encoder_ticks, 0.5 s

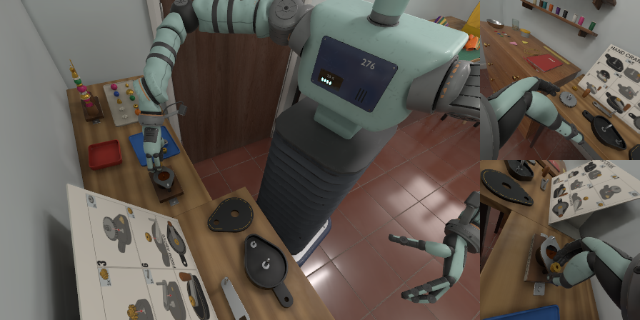R joints 60 73 -70 99 97 -42 4, 511 -263 60, -1 -1 -100, 72 69 -1, 23, tips 13 21 104, 20 57 105, 5 57 105. L joints -51 83 19 144 1 -31 173, 339 322 154, 54 -71 -45, -72 -67 19, 81, tips 13 10 103, 18 -89 104, 3 -89 105. Torso joints 274. Base. Camera 682 184 601, -50 -42 -76, -71 70 8
2726,2883,1255,3178,3156,1572,2096,23,13,21,104,20,57,105,5,57,105,1469,2991,2266,3686,2061,1691,4011,81,13,10,103,18,-89,104,3,-89,105,274,0,0,2048

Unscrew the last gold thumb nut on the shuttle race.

2715,2822,1277,3317,2742,1167,3196,24,13,21,104,20,58,105,5,58,105,1469,2992,2267,3685,2062,1690,4011,81,13,10,103,18,-89,104,3,-89,105,274,0,0,2048
